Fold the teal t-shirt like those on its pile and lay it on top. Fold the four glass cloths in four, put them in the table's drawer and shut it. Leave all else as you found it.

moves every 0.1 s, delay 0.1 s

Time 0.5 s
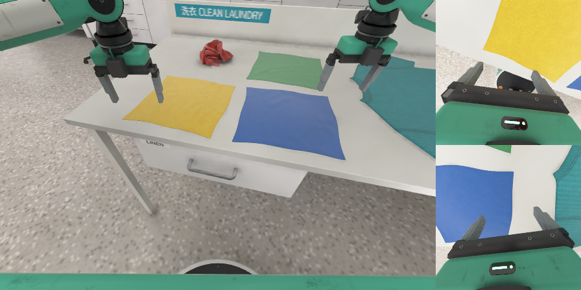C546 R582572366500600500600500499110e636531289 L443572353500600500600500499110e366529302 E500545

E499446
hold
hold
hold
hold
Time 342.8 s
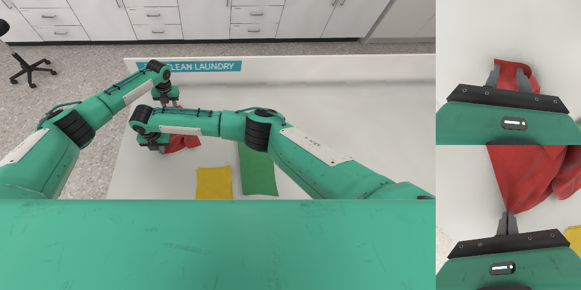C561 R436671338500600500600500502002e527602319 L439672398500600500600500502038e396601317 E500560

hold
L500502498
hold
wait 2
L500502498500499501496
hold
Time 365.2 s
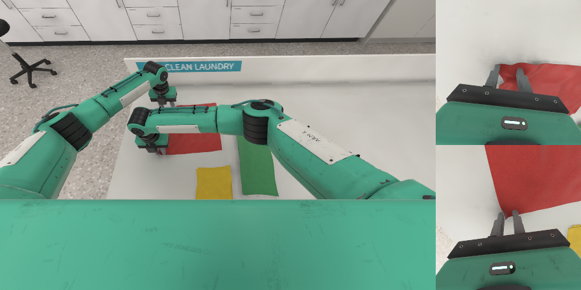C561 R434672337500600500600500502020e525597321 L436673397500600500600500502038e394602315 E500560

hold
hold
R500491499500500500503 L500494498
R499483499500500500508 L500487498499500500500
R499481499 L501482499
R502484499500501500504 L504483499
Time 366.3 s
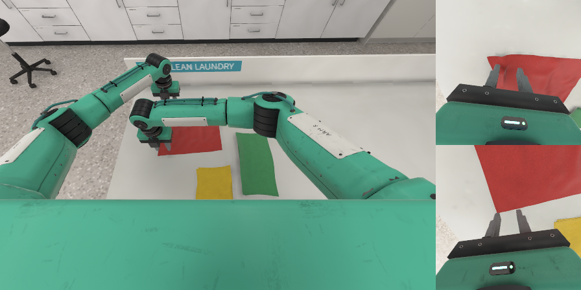C561 R441663337500600500600500502036e533594325 L443665397500600499600500502038e395600317 E500560

R531499502e529499506 L530497498
R529501501 L527499498
R527501501 L524500499
R526504501 L522502499
R525506501 L521503499
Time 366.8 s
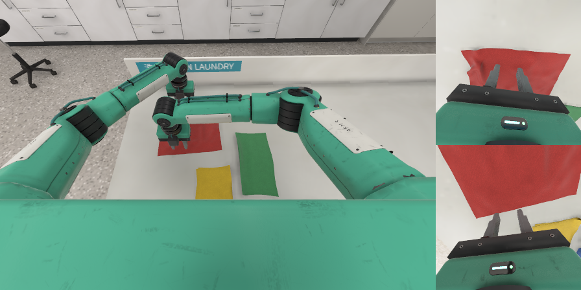C561 R457663339500600500600500502040e549593328 L458664396500600499600500502038e404601320 E500560

R520505500 L516502499
R514503499 L511501499
R507502499 L505501499
hold
hold
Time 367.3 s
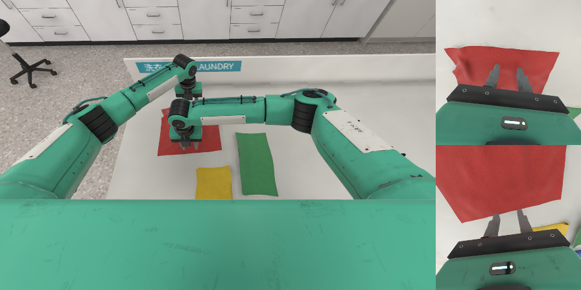C561 R466666340500600500600500502040e558594328 L465666396500600499600500502038e410602322 E500560

hold
R500501500500499500500 L499501500
R499504502500498500500 L497503501500499500500
R498507504500498500500 L495506503501497500500
R498509505500497501500 L493507504501497500500
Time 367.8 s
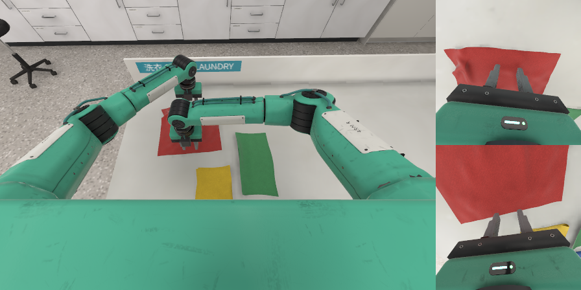C561 R466667340500600500600500503040e557595328 L464667397500600499600500503038e410602321 E500560

R497509505500496501500 L492508503500497500500
R497509504500496500500 L492508503500497500500
R498507503e494500500 L494506503501497500500
R500504502500499500500 L496503501e502498503
R500501501 L498501500
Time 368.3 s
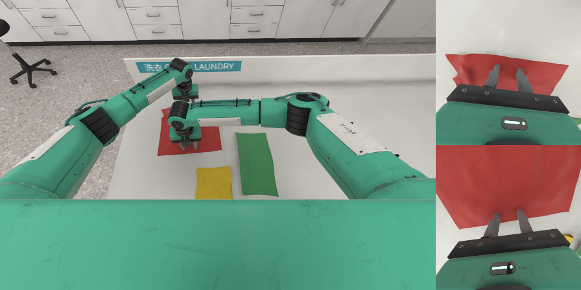C561 R464672343500600499600500509040e554596327 L461672399500600500600500509038e411603321 E500560

hold
hold
hold
R501500499 L501499499
R501501499 L501501499
R501502499 L500502499
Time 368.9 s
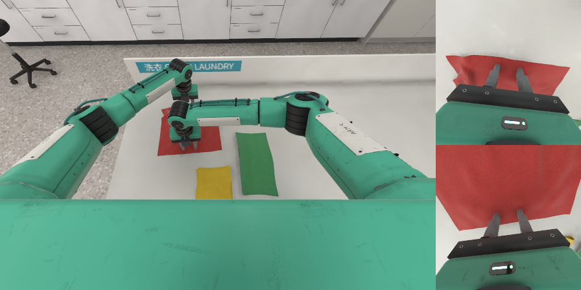C561 R464673344500600499600500509040e554596327 L460672400500600500600500509038e410603321 E500560

R501502499 L500502498
R501502499 L500502498
hold
hold
R501502499
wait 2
R501502499500500500495 L500502499499500500497
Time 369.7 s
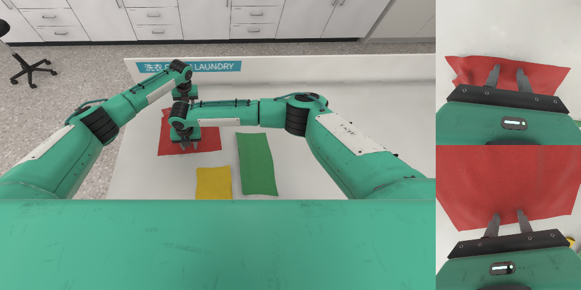C560 R464673344500600500600500509040e554597328 L460673400500600501600500509038e410603321 E500560

hold
hold
L500502498
R501502499500500500496 L500502498500500501495
hold
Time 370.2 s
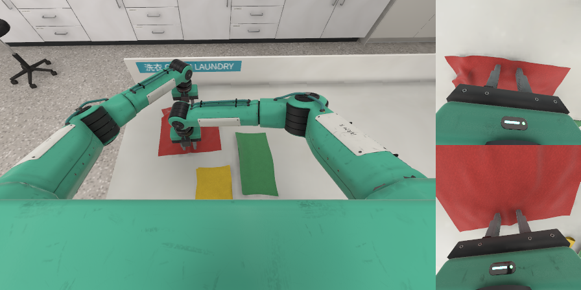C560 R464673344500600499600500509031e554597328 L460673400500600500600500509031e411603322 E500560

hold
hold
R501502499500500500495 L500503498500500500496
hold
L500502498
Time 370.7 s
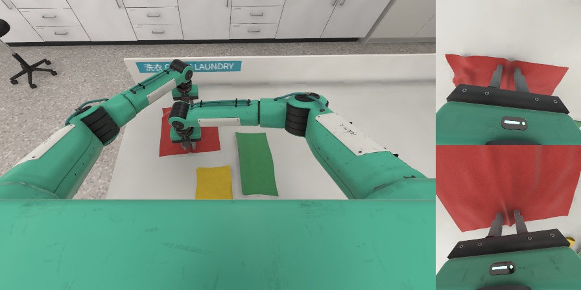C560 R464673344499600499600501510027e554597328 L460673400500600501600500509027e411603322 E500560

hold
R501502499500500499496 L500502498499500500495
hold
hold
hold
R501502499500500500495 L500503499500500500496
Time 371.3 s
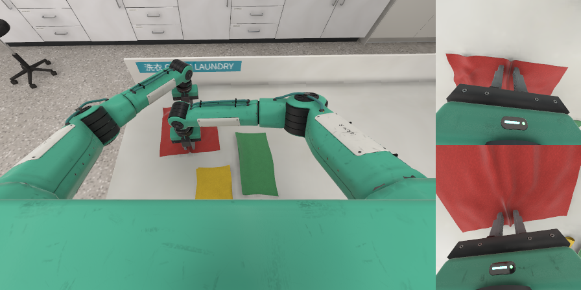C560 R464673344500600499600500510023e553596328 L460673400500600500600500509022e411603322 E500560

hold
L499502498
hold
R501502499501500500496 L500502498500500501495
hold
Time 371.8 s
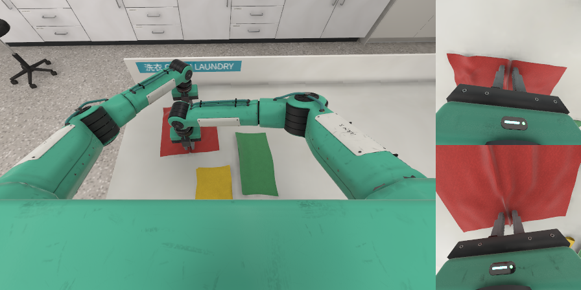C560 R464673344500600500600500510014e553597328 L460673400500600501600500509013e411603322 E500560

R501502499500500500500
hold
R501502499500500500496 L500503499499500500497
L500502499499500500497
R501502499500500500497 L500502498500500500497
hold
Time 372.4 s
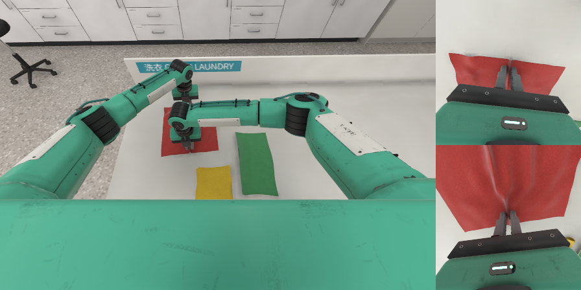C560 R464673344500600500600500510011e554597328 L460673400500600500600500509010e411603322 E500560

hold
hold
R501502499500500500495 L499503498499500500495
hold
L500502499
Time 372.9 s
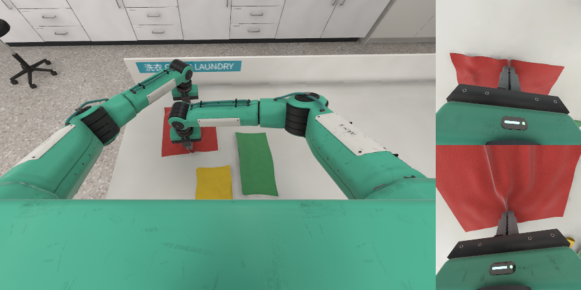C560 R464673344500600500599500510002e554597328 L460673400500600500600500509002e411603322 E500560

hold
hold
hold
R501495499 L499495498
R501487499 L500487498
R500476499500501500500 L501476499500499500500
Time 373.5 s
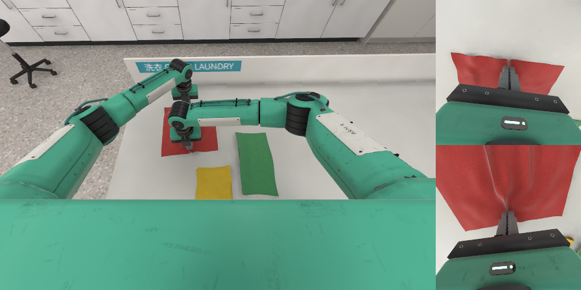C561 R464672344500600500600500510002e554596327 L460672400500600500600500509002e411603321 E500560

R500469499 L501469499
R500468499 L500467498
R499467498500500499500e498482507 L498466498500500501500
R496466497 L496466498
R492467497 L494467497
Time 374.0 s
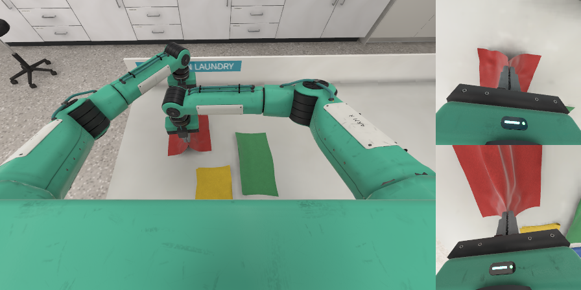C561 R463655344500600500600500509002e555589330 L459655399499600500600501510002e406598323 E500560

R491470497 L491470496
R490474497 L489474496e489488501
R486479496500501500500 L487479496500501500500
R483483496500502500500 L486483496500502500500
R479486495500503501500 L481487495500503500500
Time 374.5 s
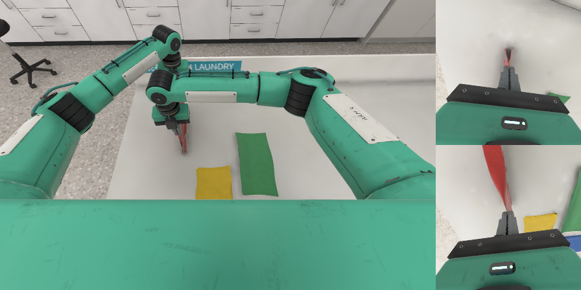C561 R458642342501600500600499509002e550582332 L454642398499600500600500509002e399592323 E500560

R474488494500503501500 L478488495500503500500
R469490494500503500500 L474490494500503500500
R467492494501503500500e466493495 L472492494500503500500
R473495495501502500500 L476495494499502500500
R482497497501502500500 L484497496499502500500
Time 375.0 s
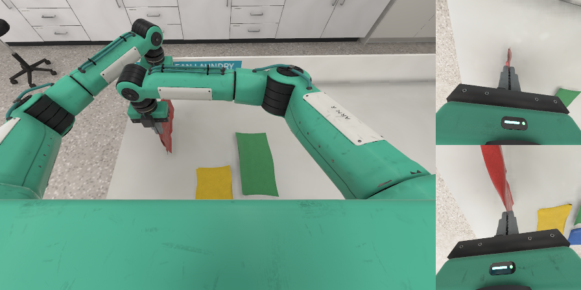C561 R441636339501600500600499503002e536579331 L439636396500600500600500503002e388590319 E500560

R492498498500501501500 L494498498
hold
hold
hold
hold
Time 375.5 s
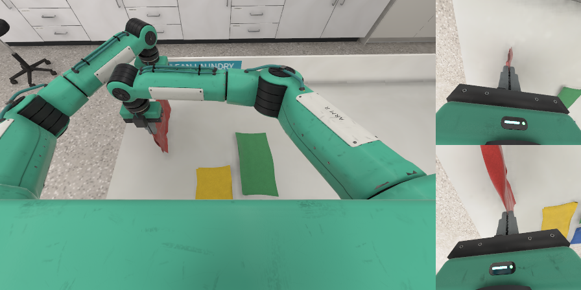C561 R437636339500600500600500502002e531578330 L436635395500600500600500502002e385589317 E500560

hold
hold
B496501500
B488502500
B477503500
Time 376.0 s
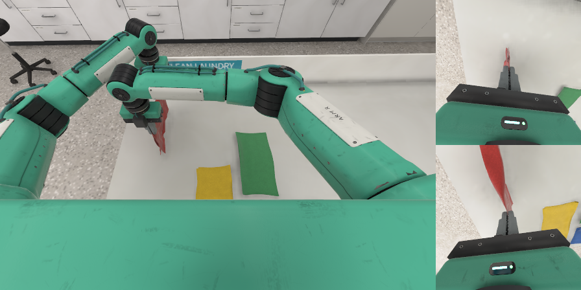C561 R437636339500600499600500502002e530578329 L436636395500600499600500502002e385589317 E500560

B466505500
B457506500
B449507500
B443509501
B438510501
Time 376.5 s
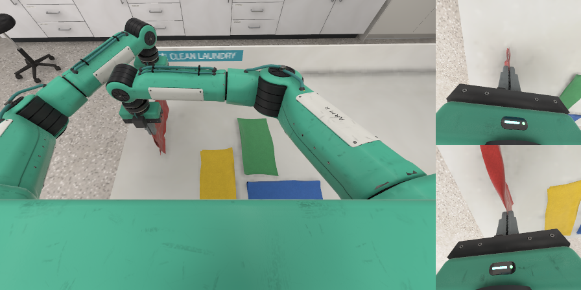C561 R437636338500600500600500502002e531578332 L436635394500600500600500502002e385589320 E500560

B436509500
B436509500
B438509501
B440509501
B447508500
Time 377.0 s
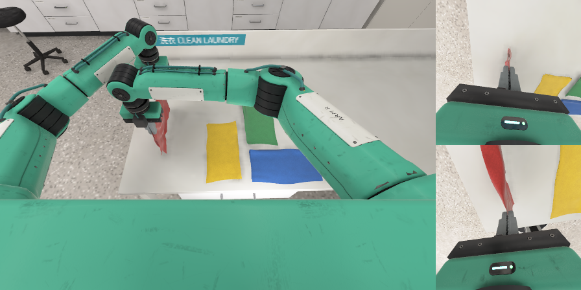C560 R437636339500600500600500502002e531578333 L436635395500600500600500502002e386589321 E500560

B454507500
B462506500
B472504500
B484502500
hold
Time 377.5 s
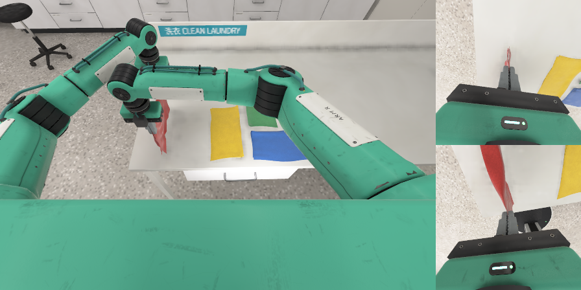C560 R437636340500600500600500502002e531579332 L436635396500600500600500502002e386590320 E500560

hold
hold
hold
hold
hold
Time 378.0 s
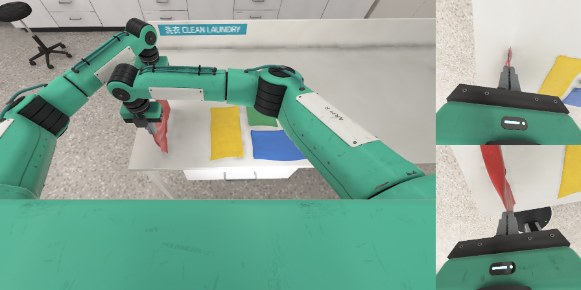C561 R437636339500600499600500501002e531578329 L436636395500600499600500502002e386589317 E500560

hold
hold
hold
hold
hold
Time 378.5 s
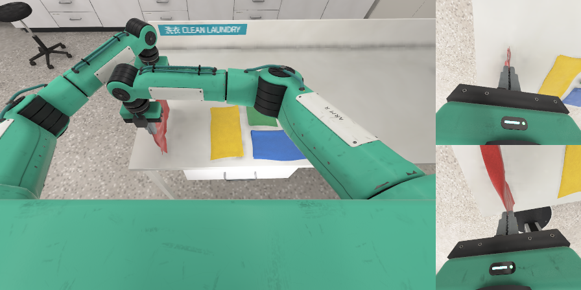C561 R437636339500600500600500502002e531578329 L436636395500600500600500502002e386589317 E500560

hold
hold
hold
hold
hold
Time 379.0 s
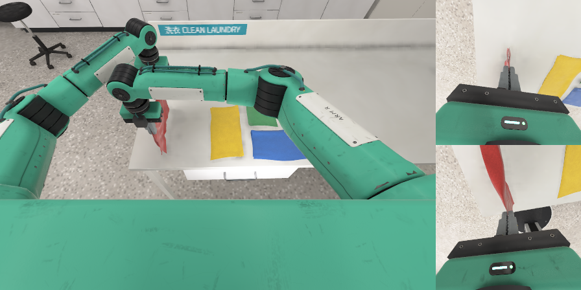C561 R437636339500600500600500502002e531578330 L436636395500600500600500502002e385589317 E500560

R505503498500500502500 L504503499500500501500
R509508497500500503500 L508508500500500503500
R513512497500500504500 L513512501500500505500
R515514497500500506500 L516514501501500506500
R516515497500500506500 L517514500501500506500
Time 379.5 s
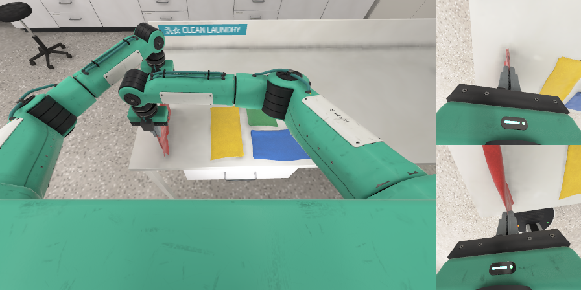C561 R440639339496600500600504502002e536582330 L439639396496600499600504502002e389591319 E500560

R517515498500500506500 L517514500500500506500
R517515498500500507500 L516514500500500507500
R518514499500500507500 L517513499500500507500
R518514499500500506500 L518513499500500506500
R518514499500500506500 L518513499501501506500
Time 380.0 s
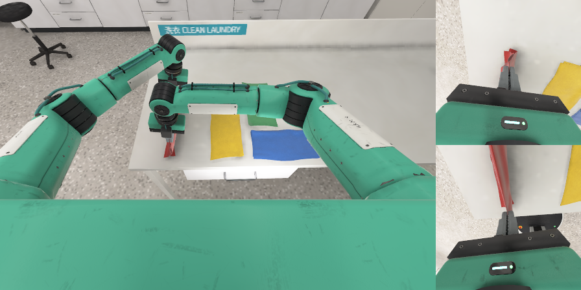C561 R450649338483598500598517502002e551590330 L449648396483598499598517502002e399593322 E500560

R518515499500500506500e527510496 L517514499501501506500
R517514499500500506500 L517514499500500506500
R517514499500500506500 L517514499500500506500
R517515499500500506500 L517514499500500506500
R517515499500500506500 L517514499500500506500
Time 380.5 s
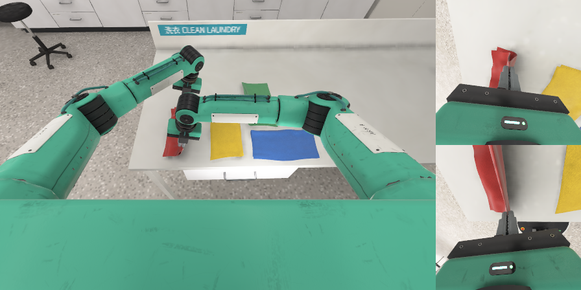C561 R458656338473596500596527502002e566596327 L457656396473596500596527501002e412595325 E500560

R517514499500500505500 L517514499501500505500
R517514499500500505500 L517514499501500505500
R517514500500500505500 L517514500500500505500
R518514499500500505500 L517513500500500505500
R517514499500500505500 L517513499500500505500
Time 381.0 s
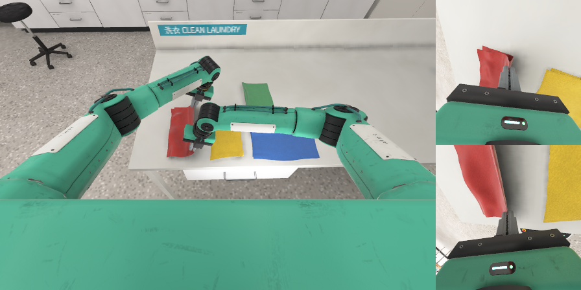C561 R468666339462593500593538502002e579602322 L467666397462593499592538502002e427598327 E500560

R513511498 L513510498
R509506499500500502500 L508506499501501502500
R504503499 L503502499
hold
hold
